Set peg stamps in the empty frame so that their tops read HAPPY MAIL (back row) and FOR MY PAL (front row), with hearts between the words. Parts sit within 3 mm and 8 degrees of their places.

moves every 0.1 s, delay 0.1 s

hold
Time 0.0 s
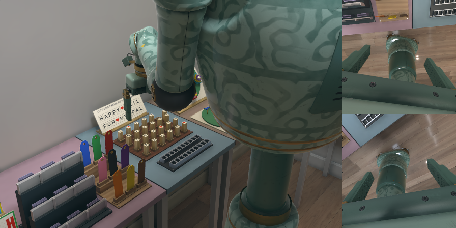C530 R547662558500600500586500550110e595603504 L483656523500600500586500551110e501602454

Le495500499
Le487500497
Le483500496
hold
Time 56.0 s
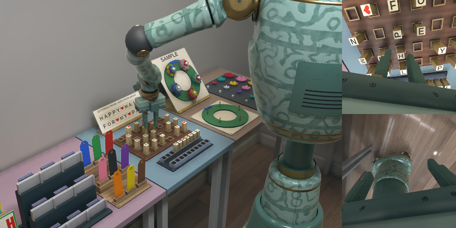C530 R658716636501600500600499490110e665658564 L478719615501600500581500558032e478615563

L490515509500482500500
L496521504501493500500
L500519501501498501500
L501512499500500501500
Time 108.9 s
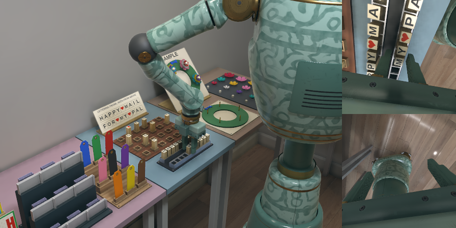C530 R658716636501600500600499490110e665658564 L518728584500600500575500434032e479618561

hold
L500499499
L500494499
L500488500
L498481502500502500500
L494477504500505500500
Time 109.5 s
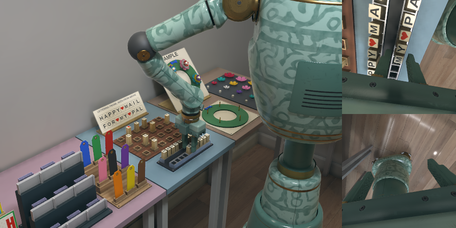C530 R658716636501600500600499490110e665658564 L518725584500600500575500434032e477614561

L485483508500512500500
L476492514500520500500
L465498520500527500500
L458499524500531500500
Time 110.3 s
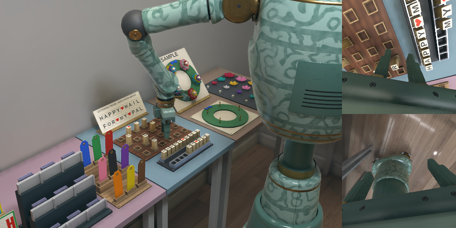C530 R658716636500600500600500490110e665658564 L491719600500600500514500401032e473601569

L454499526500534500500
L455499526500534500500
L457499525500534500500
L460500523500532501500
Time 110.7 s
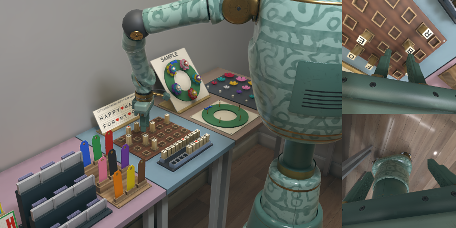C530 R658716636500600500600500490110e665658564 L471719611501600500465500406032e474605572

L469504518500526501500
L478509512500519500500
L489516506500511500500
L496520502
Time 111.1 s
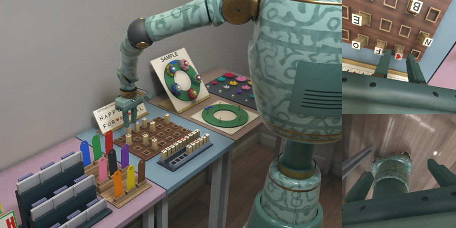C530 R658716636501600500600499490110e665658564 L458722618501600500436500423032e479614575

L500518500501501501500
L501512499
L501506499
hold
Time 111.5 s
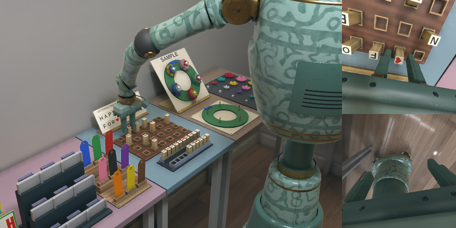C530 R658716636501600500600499490110e665658564 L458729618501600500435500424032e482620576

hold
hold
L500499500500500500468
hold
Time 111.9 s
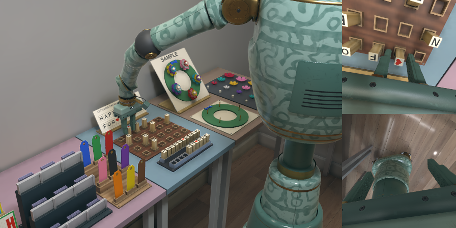C530 R658716636501600500600499490110e665658564 L458729618500600500435500424015e482620576

hold
L500500499
L500497499
L500490500
L500480500500499500500
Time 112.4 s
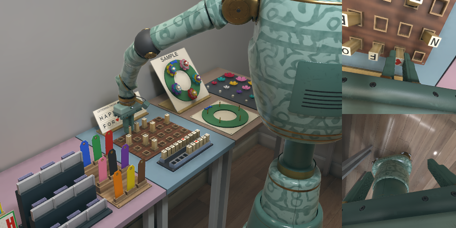C530 R658716636501600500600499490110e665658564 L458727618500600500435500424015e481618575

L502469498500497500500
L509467493500492500500
L520474487500483499500
L530484479499475499500
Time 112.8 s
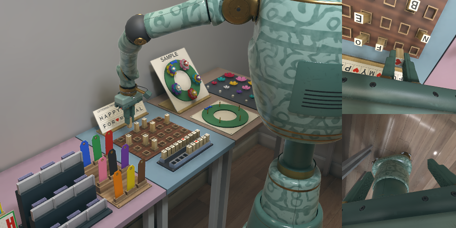C530 R658716636501600500600499490110e665658564 L462715615500600501445500416015e474603572

L539493473499469499500
L545499470500466499500
L547500468500465499500
L547500468500465499500
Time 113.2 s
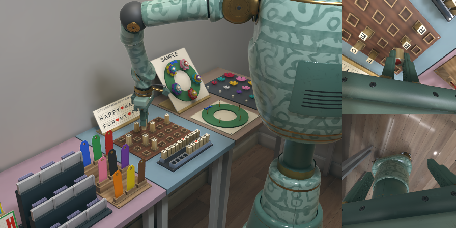C530 R658716636501600500600499490110e665658564 L480713603500600500490500401015e472595569

L547500468500464500500
L547500468500464500500
L547500469500464500500
L544500471500465499500
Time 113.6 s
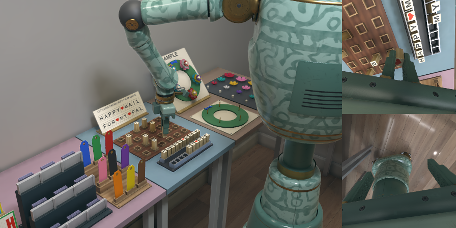C530 R658716636501600500600499490110e665658564 L500713590500600500541500409015e472595568

L539501473500467499500
L530503479500473500500
L521506486499481500500
L511506492499489500500
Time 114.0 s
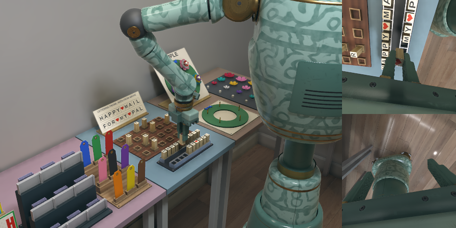C530 R658716636500600500600499490110e665658564 L514714581500600500573500431015e473602565

L504503497
hold
hold
L500506500
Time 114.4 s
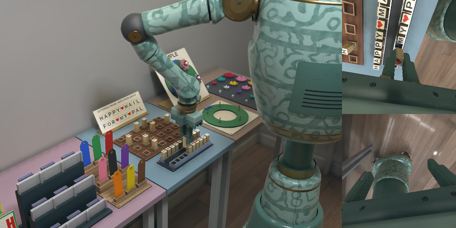C530 R658716636501600500600499490110e665658564 L515715580500600499575499434015e473603564

L500512500
L500518500
L500521500
L500521500
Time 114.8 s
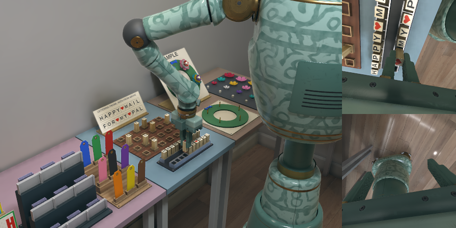C530 R658716636501600500600499490110e665658564 L515723580500600499575499434015e475610563

L500517500
L500512500
L500507500
L501503500
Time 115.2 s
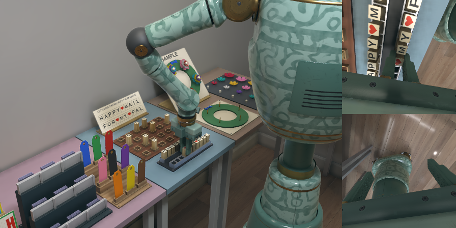C530 R658716636501600500600499490110e665658564 L515728580500600499575499434015e477614562

hold
hold
hold
L500500500500499500517
hold
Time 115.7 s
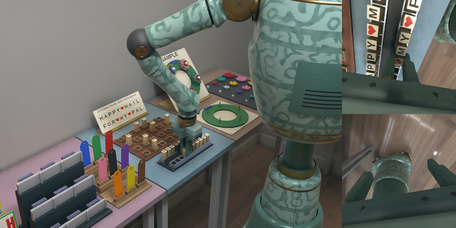C530 R658716636501600500600499490110e665658564 L515728580500600499576499435020e477615562

hold
hold
L500497500
L500491500
L498484500
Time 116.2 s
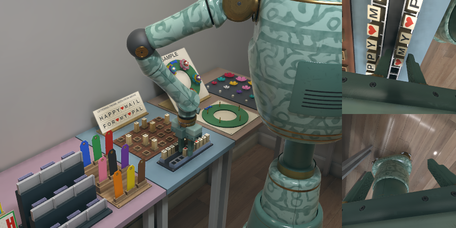C530 R658716636501600500600499490110e665658564 L515728580500600499576500435032e477613562

L497478501
L491479505
L481487509
L471495515
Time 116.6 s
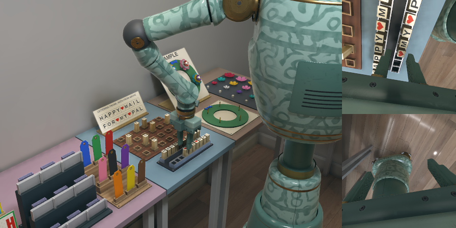C530 R658716636500600500600500490110e665658564 L512720581500600499576500435032e474605564

L461499519
L456500521
L458499520
L464501517
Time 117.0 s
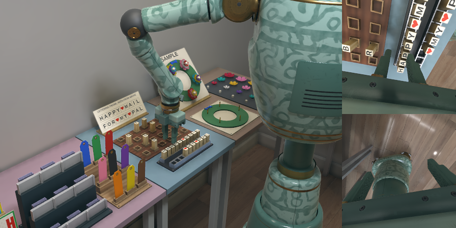C530 R658716636501600500600499490110e665658564 L495719589500600499576499435032e472599567

L473506512
L484512508
L493519503
L499519501
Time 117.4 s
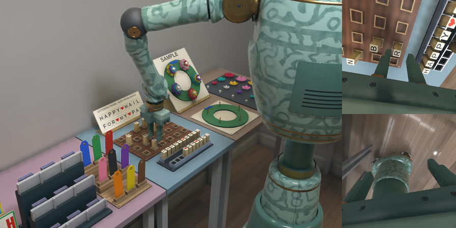C530 R658716636501600500600499490110e665658564 L485723594500600499576499435032e473603567

L500514500
L500508500
hold
hold
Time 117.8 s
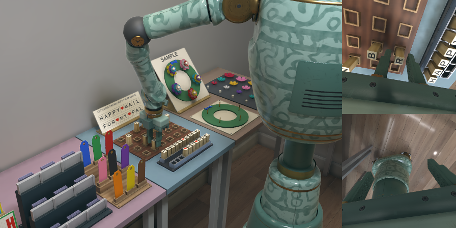C530 R658716636501600500600499490110e665658564 L485728594500600499576499435032e475607567

hold
L500500499500500500468
hold
hold
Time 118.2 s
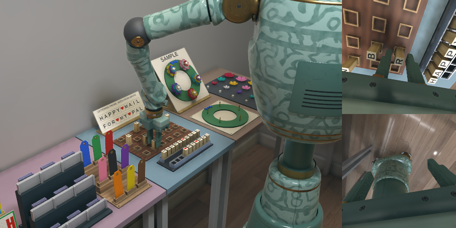C530 R658716636500600500600499490110e665658564 L485728594500600499576500435015e475607567

hold
L500496500
L500490500
L501481499
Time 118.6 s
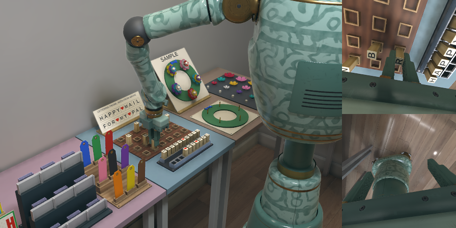C530 R658716636501600500600499490110e665658564 L485727594500600499576500435015e474606567

L503470498
L509467493
L518474487
L529484479
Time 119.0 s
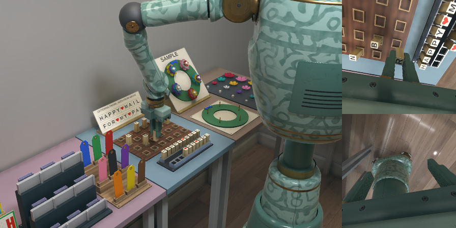C530 R658716636501600500600499490110e665658564 L489715591500600499576500435015e471594568

L538493473
L541499470
L538502472
L530504478
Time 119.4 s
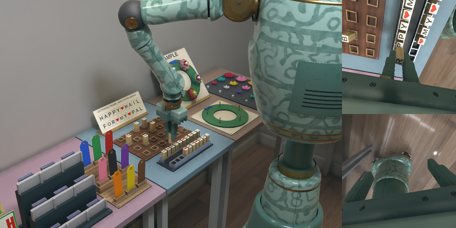C530 R658716636501600500600499490110e665658564 L505713580500600499576500435015e471596566

L520506485
L511506492
hold
hold
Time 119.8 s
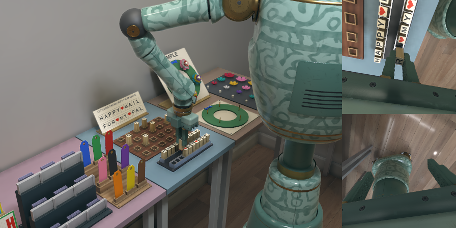C530 R658716636501600500600499490110e665658564 L511715576500600499576499435015e472600565

hold
L500505500
L500512500501501500500
L500518500
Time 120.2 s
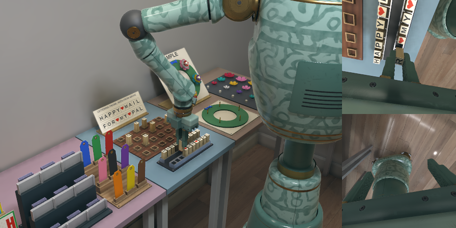C530 R658716636500600500600500490110e665658564 L511718576500600500575500434015e473602564

L500521499
L500520500
L500517500
L500512500
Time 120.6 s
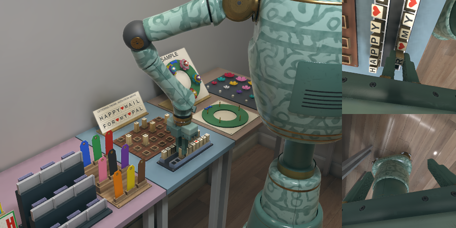C530 R658716636500600500600499490110e665658564 L511726576500600500575500434015e475610562

L500508500
hold
hold
hold
L500500500500500500517
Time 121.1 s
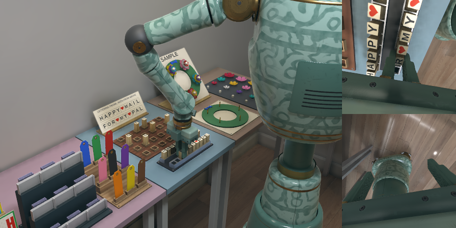C530 R658716636500600500600499490110e665658564 L511728576500600500575500434015e476612562

hold
hold
hold
L500496500
L500491500
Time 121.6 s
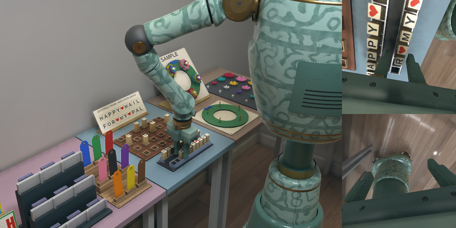C530 R658716636501600500600499490110e665658564 L511728576500600500575500434032e476611562

L499484501
L498478503
L494480510
L488489519
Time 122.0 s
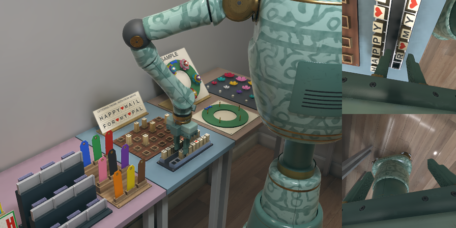C530 R658716636501600500600499490110e665658564 L510721577500600500575500434032e473604564

L482496529
L476498538
L472499544
L471500546
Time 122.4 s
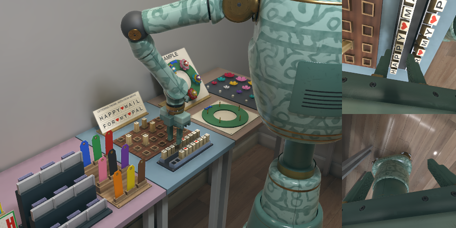C530 R658716636501600500600499490110e665658564 L501719590500600500575500434032e473602568

L471500546
L471499545
L471499545
L472499545
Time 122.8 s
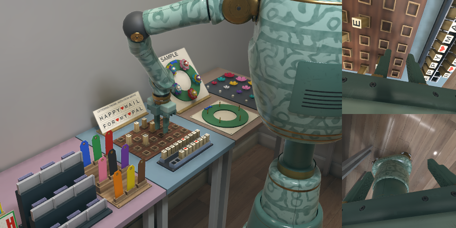C530 R658716636501600500600499490110e665658564 L488719610500600500575500434032e475606572

L472499544
L473499542
L477502536
L483505527
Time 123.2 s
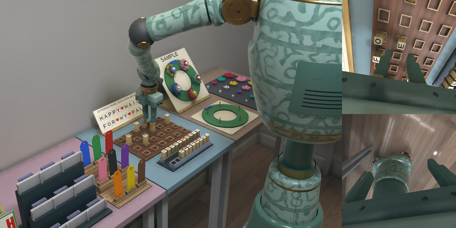C530 R658716636501600500600499490110e665658564 L477719629501600500575499434032e480614579

L490511516
L495519507
L498520502
L500515499
